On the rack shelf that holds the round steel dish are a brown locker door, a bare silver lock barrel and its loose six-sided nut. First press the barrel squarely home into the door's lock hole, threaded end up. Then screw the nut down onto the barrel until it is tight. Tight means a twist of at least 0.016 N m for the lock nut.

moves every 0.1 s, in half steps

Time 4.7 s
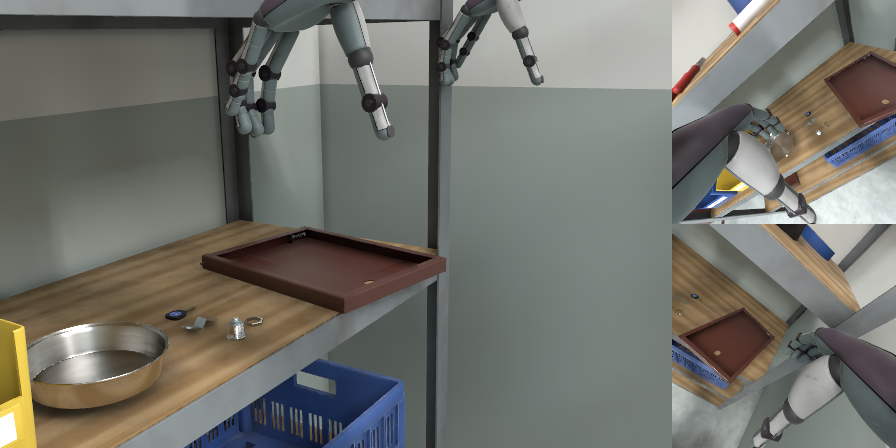C515 R552520508500600500416500554114t515476637i521609641m504609641r487610636l472611618e667475489 L494524415500600500584500446114t515524637i521391641m504391641r487390636l472389618e601479369

R502498501 L502498501
hold
Li501500500r500512501l500503502
R504498500 L504498500i502500500m501500500r501549491l498528508
Li502500500m502500500r502570464l501567494
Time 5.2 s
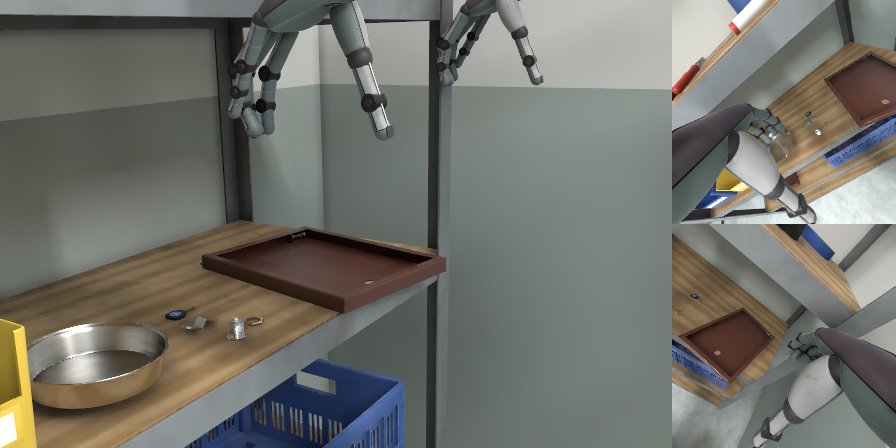C515 R552520508500600500416500554114t515476637i521609641m504609641r487610636l472611618e667475489 L494524415500600500584500446114t515524637i522391641m504391641r488413636l471399623e601479370

Lr503556439l505573459
Li501500500r502525454l506540441
Ll504509459
Lr501501492l502498483
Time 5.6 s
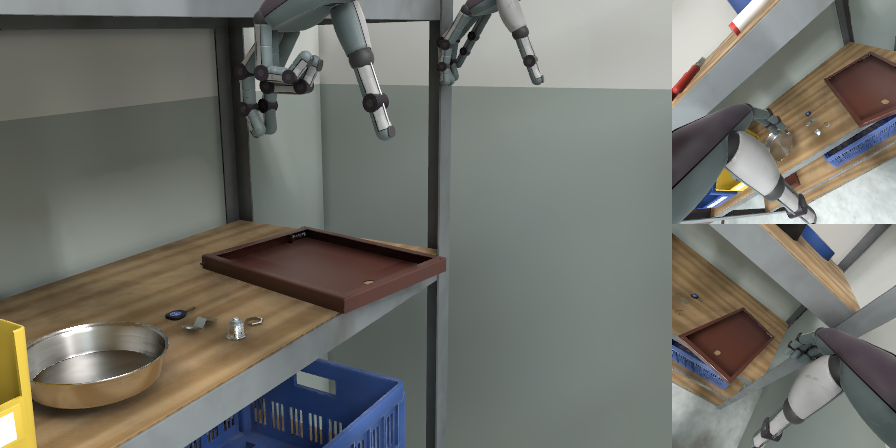C515 R552520508500600500416500554114t515476637i521609641m504609641r487610636l472611618e667475489 L494524415500600500584500446114t515525637i524391641m506391641r491469577l476470573e601479369

Rt500501500i500499500m500499500r500499500l500499500 Lt500499500i500501500m500501500r500499493l501499494
R515500495t500511502i500488500m500488500r500488500l501490503 L500512504t500489502i500512500m500512500
R531500487t500513502l501488502 L496532509t500486502
R547498480t500516501i500489500m500488500r500488500l500486501 L491564518t500485502i500511500m500512500
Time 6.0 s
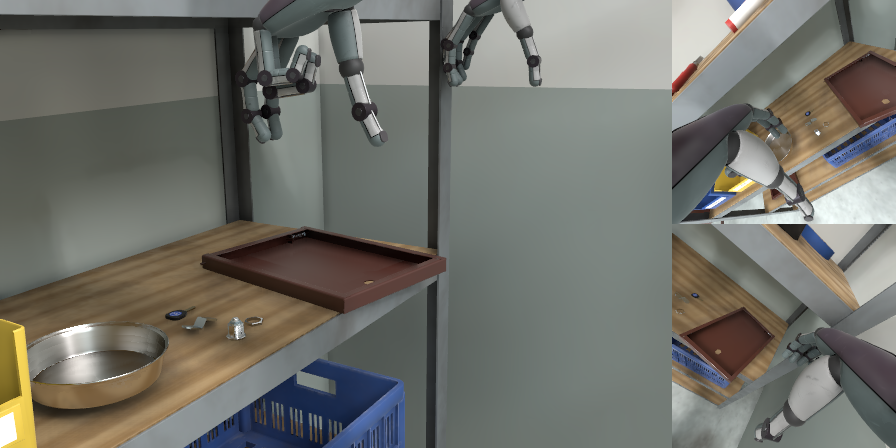C515 R554520507500600500416500554098t515486639i521599641m504599641r487600636l473601621e669475490 L493526415500600500584500446100t515516639i524401641m506401640r491468570l478468563e601479370

R552498478t500513500i500488500m500488500r500488500l500489500 L487588525i500512500m500512500
R542498483t500512500i500488500m500488500r500488500l500489500 L483606532i500512500m500512500
Rt500512500i500488500m500488500r500488500l500489500 L482614534t500500497i500512500m500512500
Rt500511500i500488500m500488500r500488500l500489500 L483604530t500495498i500512500m500512500
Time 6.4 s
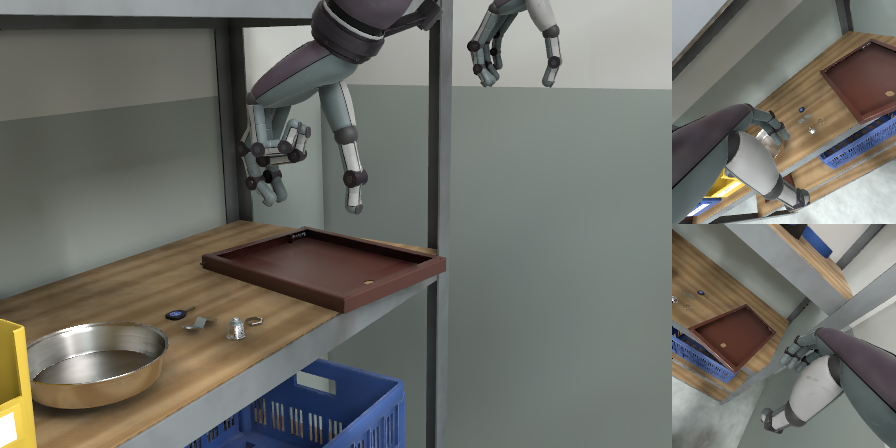C515 R560520504500600500416500554070t515501640i521586641m504586641r488586636l473587621e677475492 L491541420501600500584499446077t515506641i524414641m506414641r491468570l478468563e596480372

Rt500509500i500488500m500488500r500488500l500489500 L488584523t500490499i500512500m500512500
R504498500t500506500i500488500m500488500r500488500l500488500 L495550513t500489500i500512500m500512500
Rt500504500i500489500m500489500r500489500l500490500 L500524506t500489500i500507500m500510500
R504498500t500504500i500495500m500495500r500495500l500495500 Lt500491500i500506500m500505500
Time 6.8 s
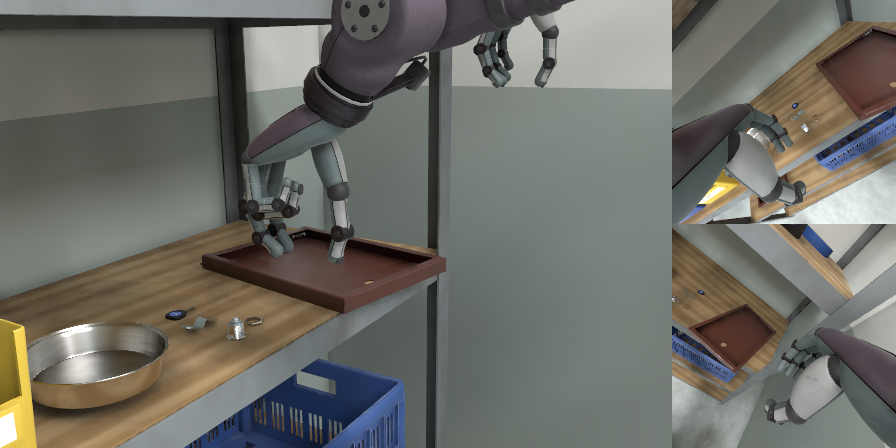C515 R561520504500600500416500554041t515513640i521568641m504568641r487569636l473570621e677475492 L488556424500600500584500446048t515494640i524431641m506432641r491468570l478468563e593481374

Rt500506500i500496500m500496500r500497500l500498500 Lt500491500m500503500
Rt500496500m500499500 Lt500492500
Rt500506499i500493498m500496499 Lt500499500i500503499m500503499l500500499
Rt500504500i500500499m500499500 Lt500489498i499508498m500507497r500499497l500500497
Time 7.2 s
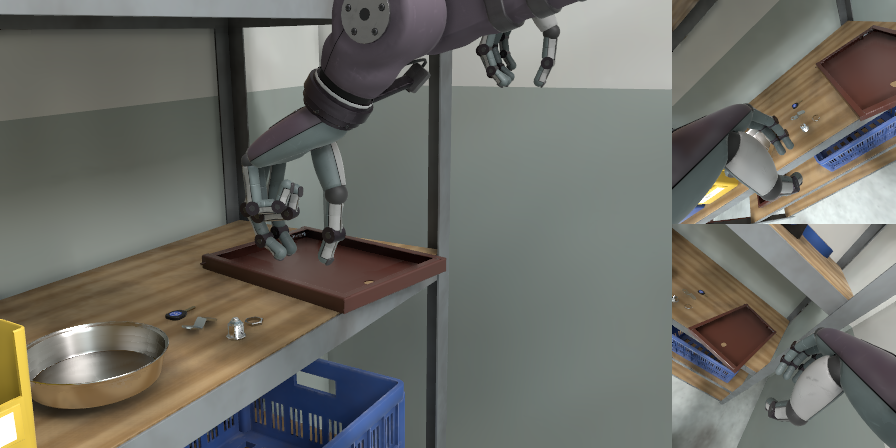C515 R561520504500600500416500554034t515515640i521563640m504564640r488566636l473568621e677475492 L488556424500600500584500446035t515484640i524435641m506435640r491468570l478468563e593481374

Rt500510499i500497499m500498499 Lt500495499i500502499m500502499r501500500l500500499
R504498500t499500500i500503501m500501500 L504494500t500487498i499504499m500503499r500500498l500500498
Rt500499500 Lt499503501i500495501m501495502r500500502l500500502
hold
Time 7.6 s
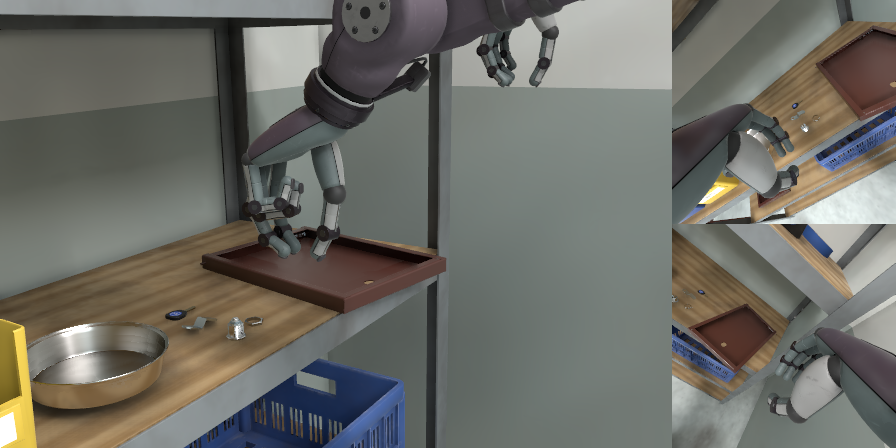C515 R561520504500600500416500554029t515520639i521564640m504564640r488566636l473568621e677475492 L489556424500600500584500446022t515475638i523439639m506438639r491468568l478468561e593481374

R504498500 Lt500507501i501496501r500500502
Lm500499500
hold
L502500501
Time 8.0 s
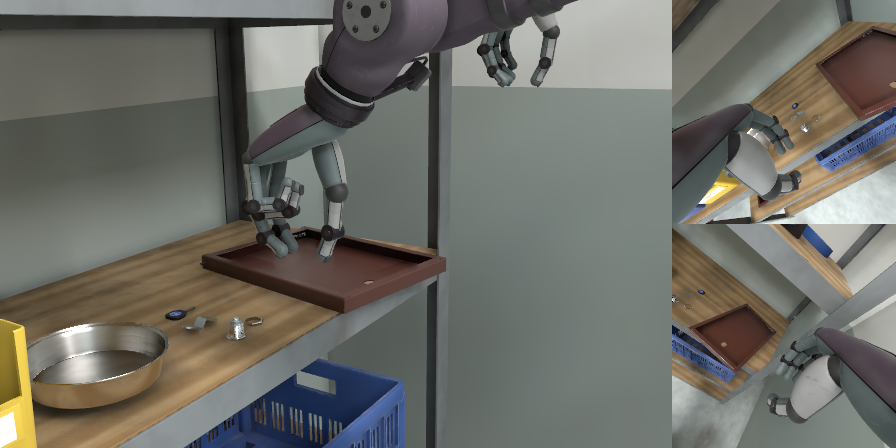C515 R561519504500600500416500554029t515520639i521564640m504564640r488566636l473568621e677475492 L489556424500600500584500446032t515482639i524435640m507434640r491468570l478468563e593481374

R503508499e500510500 L502510501e500510500
R502524501e500526500 L503526499e500528500
R502544501e500542500 L503544499e500542500
R504558502e502550501 L503556499e500550500
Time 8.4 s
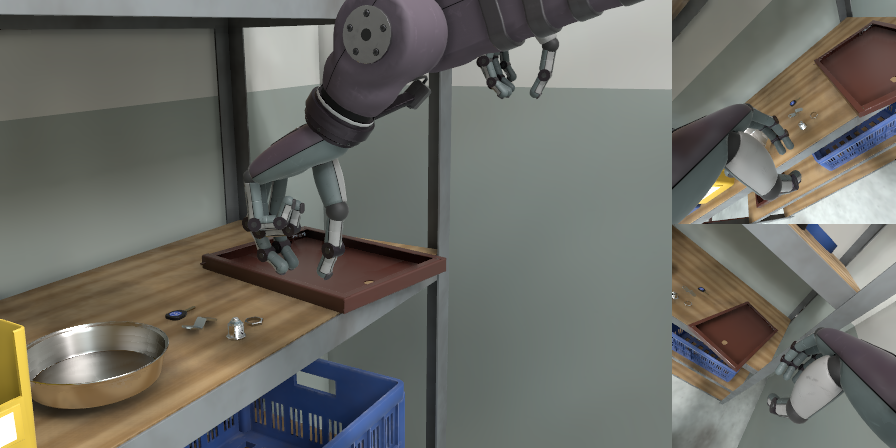C515 R561525504500600500416500554029t515520639i521564640m504564640r488566636l473568621e677479492 L489561424500600500584500446032t515482639i524435640m507434640r491468570l478468563e593485374

R504560500e502550501 L502558501e497552501
R503554499e500550500 L502552501e500550500
R503546499e500550500 L502546501e500550500
R502544501e498550499 L504544502e502550501
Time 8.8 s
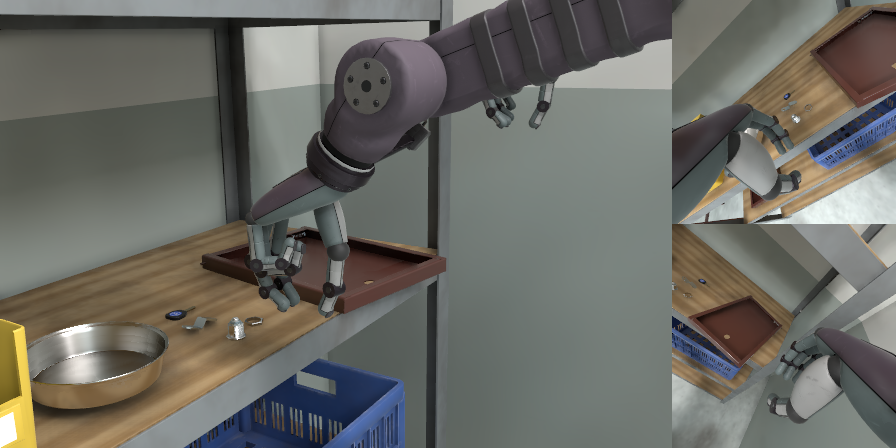C515 R561535504500600500416500554029t515520639i521564640m504564640r488566636l473568621e677488492 L489571424500600500584500446032t515482639i524435640m507434640r491468570l478468563e592494374

R502536501e498550499 L503536499e503550499
R502522501e498536499 Le503534499
Re498516499 L503504499
hold
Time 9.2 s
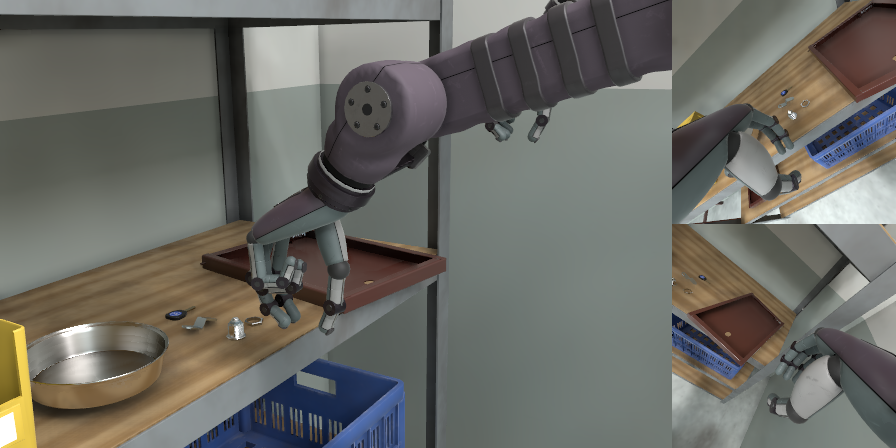C515 R561539504500600500416500554029t515520639i521564640m504564640r488566636l473568621e677495492 L489575424500600500584500446032t515482639i524435640m507434640r491468570l478468563e593500374

hold
hold
L502500501
L499500502
L488500514
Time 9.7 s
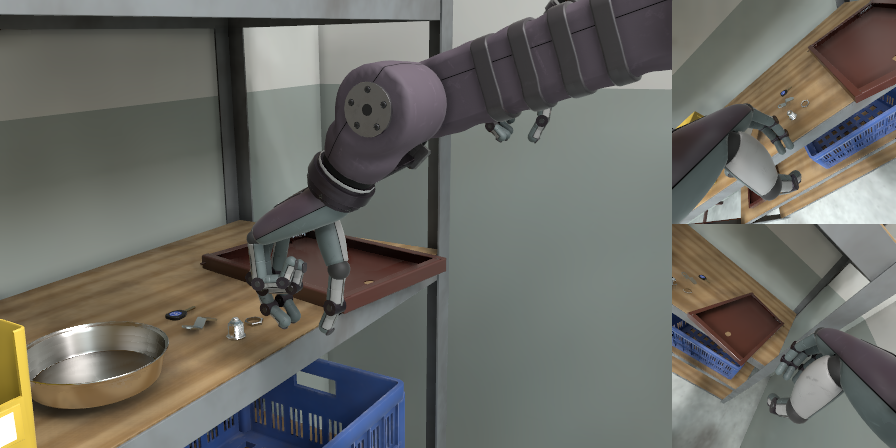C515 R561539504500600500416500554029t515520639i521564640m504564640r488566636l473568621e677495492 L489575424500600500584500446032t515482639i524435640m507434640r491468570l478468563e593500374

L472500532
L455500551
L444500561
L440502566
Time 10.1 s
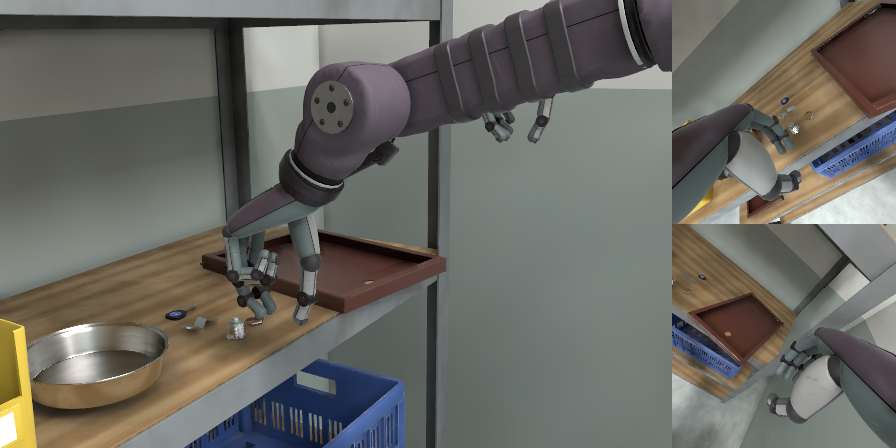C515 R561539504500600500416500554029t515520639i521564640m504564640r488566636l473568621e677495492 L480575433501600500584499446032t515482639i524435640m507434640r491468570l478468563e585503379

R504498500 L438504565
L441508558
L447512545
L465510527
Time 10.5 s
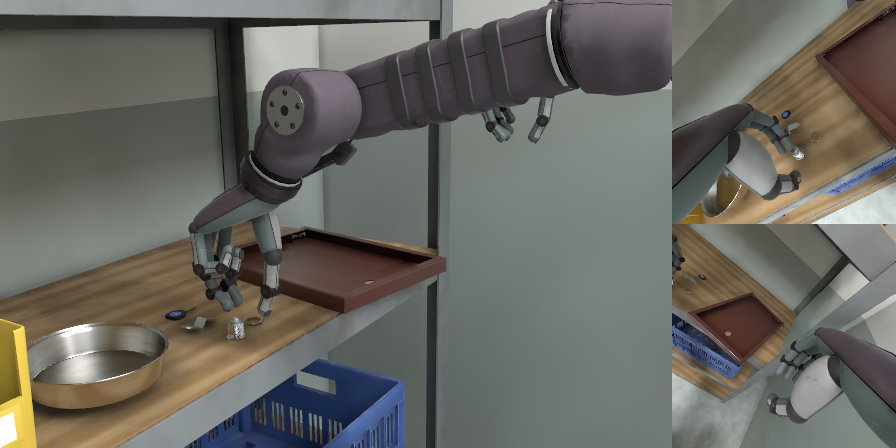C515 R561539504500600500416500554029t515520639i521564640m504564640r488566636l473568621e677495492 L470577443501600500584499446032t515482639i524435640m507434640r491468570l478468563e574509389

L485504511
R503498499
hold
hold
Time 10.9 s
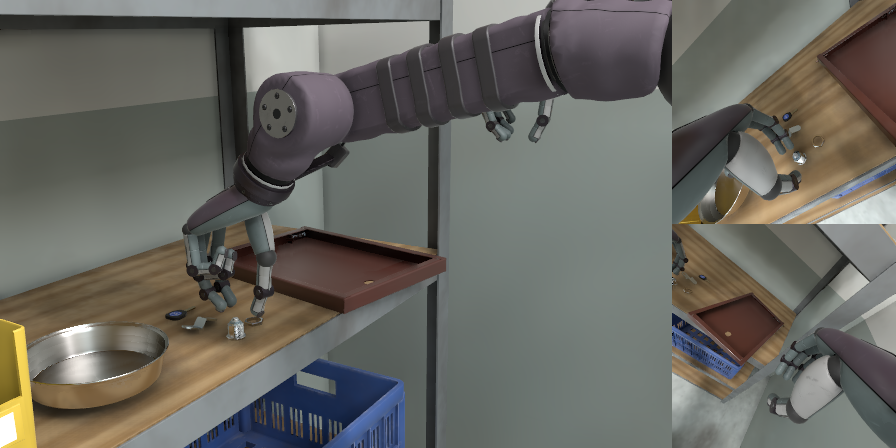C515 R561539504500600500416500554029t515520639i521564640m504564640r488566636l473568621e677495492 L468578444500600500584500446032t515482639i524435640m507434640r491468570l478468563e573510390

L495506507
L488516512
L488526514
L491532511
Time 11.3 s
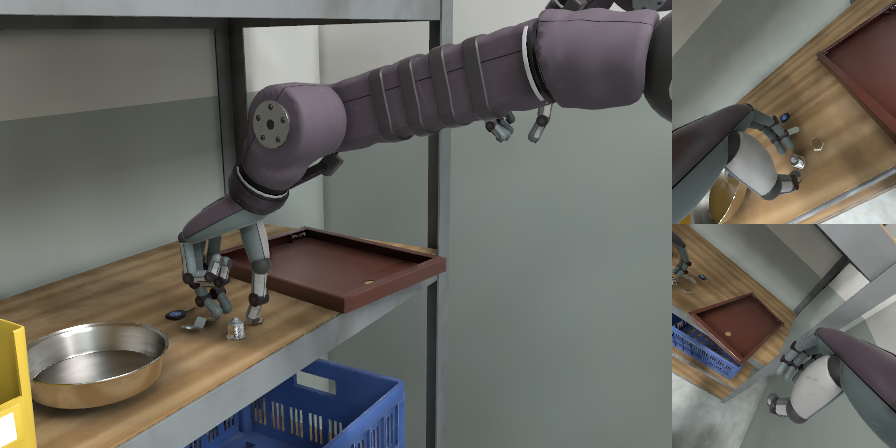C515 R561539504500600500416500554029t515520639i521564640m504564640r488566636l473568621e677495492 L467580445501600500584500446032t515482639i524435640m507434640r491468570l478468563e571511392

L496530505
L499532502
L502526501
L502520501
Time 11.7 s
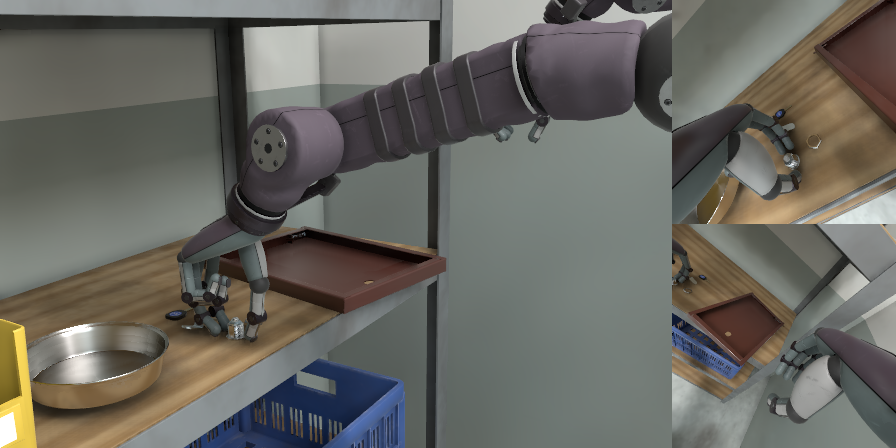C515 R561539504500600500416500554029t515520639i521564640m504564640r488566636l473568621e677495492 L466586446500600500584500446032t515482639i524435640m507434640r491468570l478468563e569513393

hold
hold
hold
L502498501t500495500i500504500m500505500
L504490502
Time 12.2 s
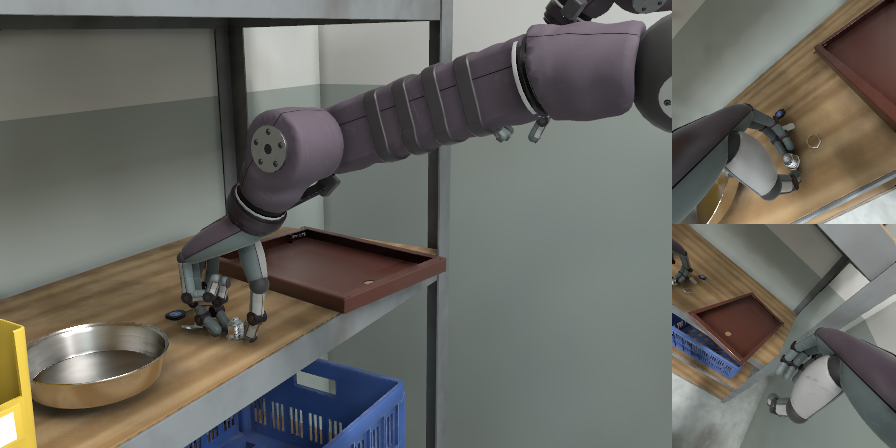C515 R561539504500600500416500554029t515520639i521564640m504564640r488566636l473568621e677495492 L466586446500600500584500446028t515480639i524437640m507437640r491468570l478468563e569513393

Li500504500m500505500
L504490500t500496500i500504500m500505500
L503494499i500504500m500505500
Lt500497500i500504500m500505500
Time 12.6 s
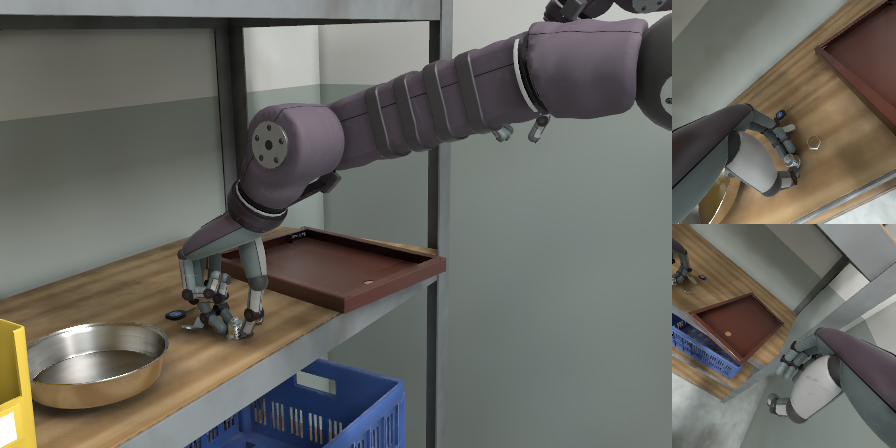C515 R561539504500600500416500554029t515520639i521564640m504564640r488566636l473568621e677495492 L466585446500600500584500446017t515475639i524443640m507444640r491468570l478468563e569512393

Lt500496500i500504500m500505500
Li500504500m500505500
Lt500501500i500505500m499500500
Lt500498499i499501499m500501499
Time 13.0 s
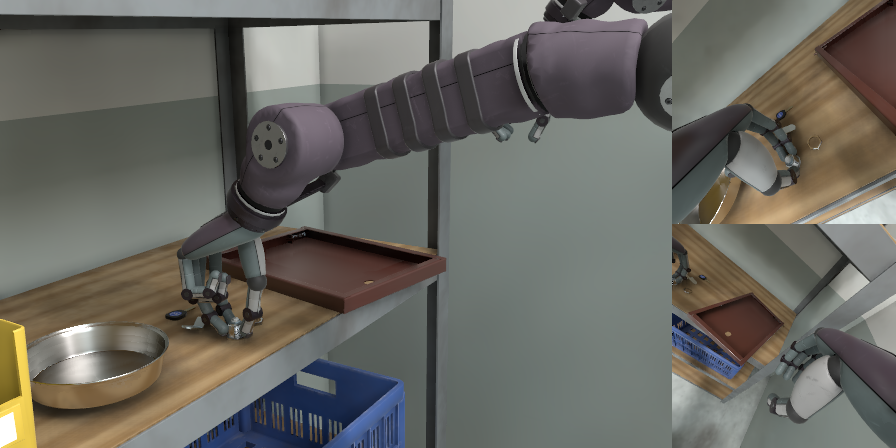C515 R561539504500600500416500554029t515520639i521564640m504564640r488566636l473568621e677495492 L466585446500600500584500446014t515475640i524447641m506446641r491468570l478468563e569513393

Lt500492498i499501499m500503498r500500498l500500498
Lt501491498i499501499r500500496l500500497
Ll500500497
Li499503499m500504499r500500496l500499497
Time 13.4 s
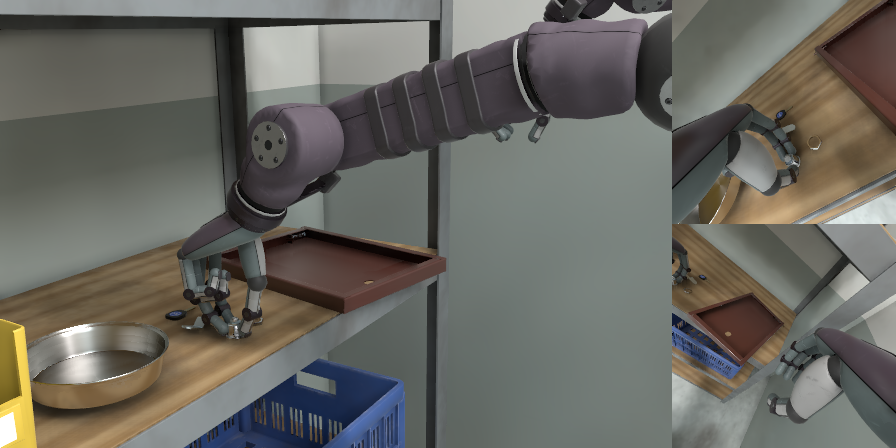C515 R561539504500600500416500554029t515520639i521564640m504564640r488566636l473568621e677495492 L466585446500600500584500446012t515473639i524445640m506447640r491468567l478468560e569513393

Lt500494499i499504499r500499496l500499497
Ll500499497
Lr500499497l500499497
L503494499t500493499r500499497l500499497
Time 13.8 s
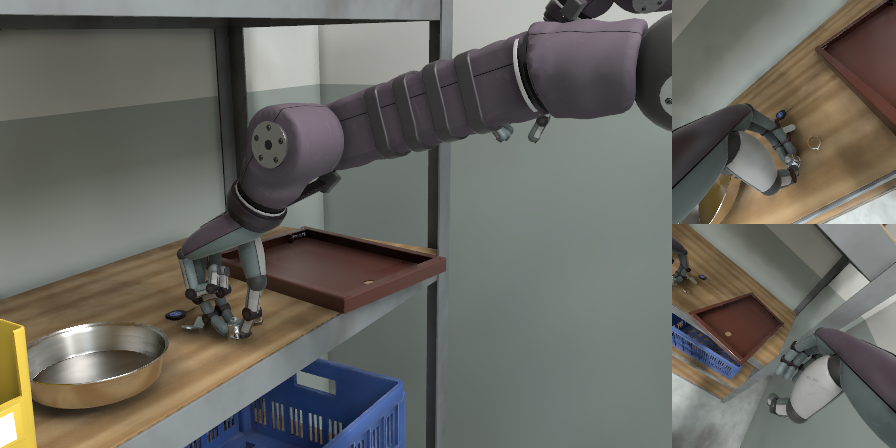C515 R561539504500600500416500554029t515520639i521564640m504564640r488566636l473568621e677495492 L466585446500600500584500446012t515473639i523446641m507447641r491466562l478467555e569513393

L503480499m499504498r500499497l500499497
L507462503t500492498r500499497
L527448513499504502500r500499498l499499498
L551446523r500498498l499499499
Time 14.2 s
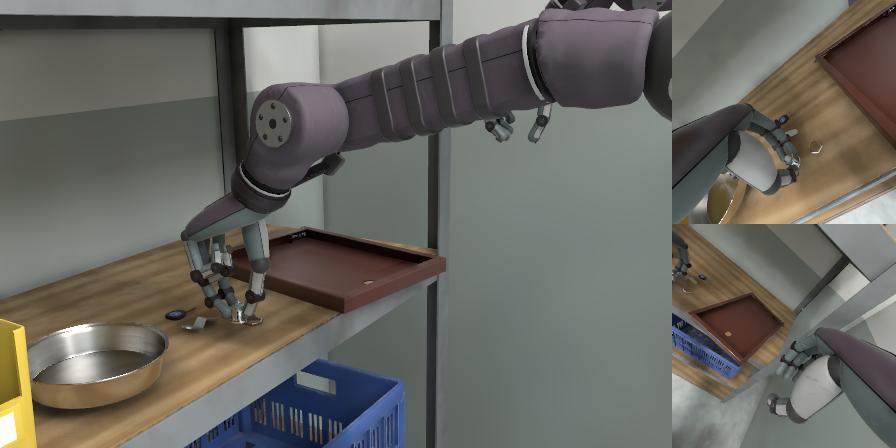C515 R561539504500600500416500554029t515520639i521564640m504564640r488566636l473568621e677495492 L467580447500600500584500446012t515473639i523445641m506447641r491465558l477466553e571511392

L581458535500508500500
L602474547500508500500i499504498l500499500
L612488553500510500500t500492498
L616496554500510500500
